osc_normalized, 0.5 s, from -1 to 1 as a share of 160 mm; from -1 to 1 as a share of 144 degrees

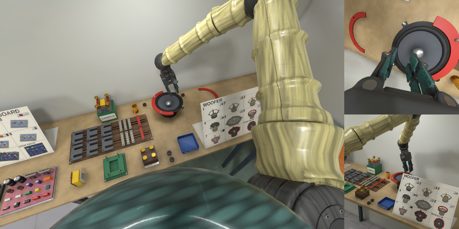R 791 -264 189, 2 -26 -97, -2 97 -26, 34. Base. Head -19 52. Camera 121 -26 845, 58 -20 -79, -33 -94 0

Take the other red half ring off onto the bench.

[-0.049, 0.686, 0.111, -0.032, 0.001, 0.000, 0.43, 0.000, 0.000, 0.000, 0.000, 0.000]
